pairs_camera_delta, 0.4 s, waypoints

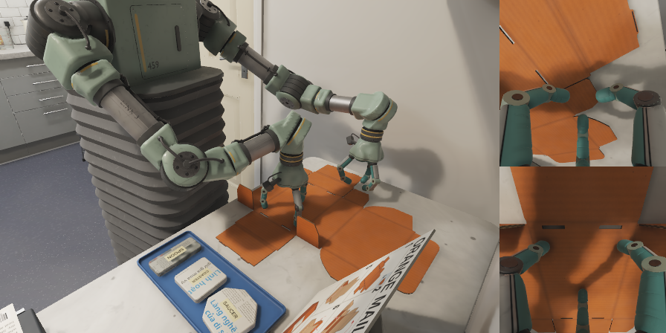R 109 116 854, 1 87 49, -27 -47 84, 111, tips 0 -63 147, 57 32 146, -54 31 146. L 333 58 922, -8 91 40, 70 -23 68, 43, tips 0 30 133, 25 -15 133, -26 -15 133. Base. Camera 538, -1 -87 -49

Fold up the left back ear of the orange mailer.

R: position x=-2 y=+9 z=+3 rotation rx=-0.5 ry=+0.2 rz=+0.0 grip=+2 thumb thumb_x=+0 thumb_y=-2 thumb_z=+0 index index_x=-1 index_y=+1 index_z=+1 middle middle_x=-2 middle_y=+2 middle_z=+0 | L: position x=-3 y=+25 z=+11 rotation rx=-0.5 ry=-0.6 rz=+0.1 grip=+1 thumb thumb_x=+0 thumb_y=+0 thumb_z=+0 index index_x=+0 index_y=+0 index_z=+0 middle middle_x=+0 middle_y=+0 middle_z=+0 | base forward=+0 left=+0 turn_left=+0.0
